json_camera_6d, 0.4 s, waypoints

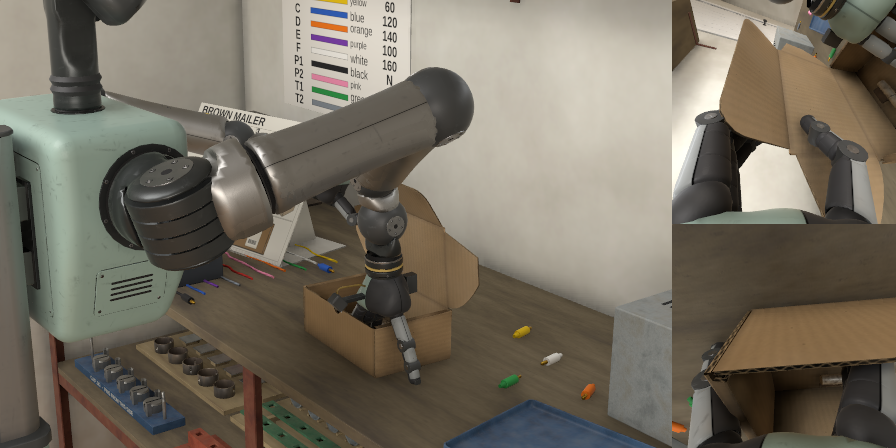R 82 213 1758, 5 94 34, -51 -27 81, 126, tips 0 -76 145, 23 76 146, 0 75 146, -23 74 146. L 79 -41 1866, 80 37 -47, -26 93 27, 34, tips 0 29 146, 23 -28 148, 0 -23 147, -23 -23 146. Base. Camera 1591, -1 -96 -30
{"right": {"position": [0.082, 0.213, 1.758], "rotation": [-0.858, 0.214, -0.467, -0.512, -0.272, 0.815], "gripper": 0.126, "thumb": [0.000, -0.076, 0.145], "index": [0.023, 0.076, 0.146], "middle": [0.000, 0.075, 0.146], "ring": [-0.023, 0.074, 0.146]}, "left": {"position": [0.079, -0.041, 1.866], "rotation": [-0.536, 0.097, -0.839, -0.262, 0.925, 0.274], "gripper": 0.034, "thumb": [0.000, 0.029, 0.146], "index": [0.023, -0.028, 0.148], "middle": [0.000, -0.023, 0.147], "ring": [-0.023, -0.023, 0.146]}, "base": [0.000, 0.000, 0.000]}

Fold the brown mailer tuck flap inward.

{"right": {"position": [0.081, 0.220, 1.759], "rotation": [-0.855, 0.210, -0.474, -0.516, -0.247, 0.820], "gripper": 0.118, "thumb": [0.000, -0.072, 0.146], "index": [0.023, 0.068, 0.149], "middle": [0.000, 0.073, 0.147], "ring": [-0.023, 0.073, 0.147]}, "left": {"position": [0.078, -0.037, 1.861], "rotation": [-0.587, 0.580, -0.565, 0.063, 0.729, 0.682], "gripper": 0.015, "thumb": [0.000, 0.014, 0.140], "index": [0.023, -0.018, 0.145], "middle": [0.000, -0.016, 0.145], "ring": [-0.023, -0.017, 0.144]}, "base": [0.000, 0.000, -0.001]}
